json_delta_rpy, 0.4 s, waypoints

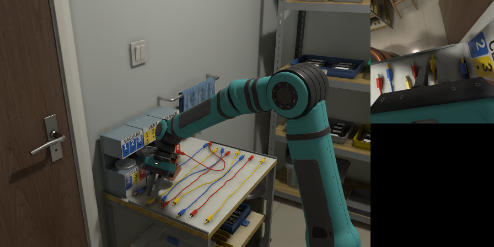R 690 191 33, -17 50 -85, 95 32 0, 20. Base. Camera -283 763 769, 74 -55 -39, -61 -79 -2

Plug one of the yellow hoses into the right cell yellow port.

{"arm": {"position": {"x": -0.5, "y": -0.2, "z": -17.0}, "rotation": {"roll": -0.3, "pitch": -0.3, "yaw": -1.1}}, "base": {"forward": 0.0, "left": 0.1, "turn_left": 0.0}}
